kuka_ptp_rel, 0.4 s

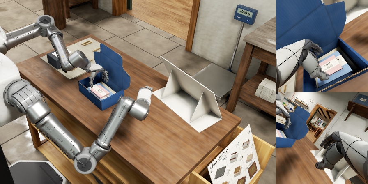R joints 11 48 38 113 86 -80 -22, 562 -512 191, 47 29 -83, 71 44 55, 64, tips 12 11 134, 25 91 136, 6 91 136, -12 91 131. L joints 95 23 -89 113 51 -82 114, 564 -150 104, 1 -7 -100, -100 7 -2, 83, tips 11 -1 134, 25 -100 136, 6 -100 135, -12 -102 132. Torso joints 678. Base. Camera -332 -1278 1189, 58 52 -63, 70 -72 5

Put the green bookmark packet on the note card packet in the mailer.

R: PTP_REL {A1 0.19, A2 0.24, A3 0.06, A4 -0.13, A5 0.14, A6 -0.11, A7 0.17}
L: PTP_REL {A1 -1.90, A2 15.39, A3 0.37, A4 13.85, A5 -0.84, A6 0.57, A7 -1.68}
L: GRIP(103.7)
L: SET_thumb({thumb_x -1.5, thumb_y 10.8, thumb_z -1.0})
L: SET_index({index_x 0.1, index_y -12.2, index_z -0.3})
L: SET_middle({middle_x 0.3, middle_y -12.7, middle_z -0.7})
L: SET_ring({ring_x 0.0, ring_y -11.7, ring_z -0.9})
SET_torso({t1 -2.8})
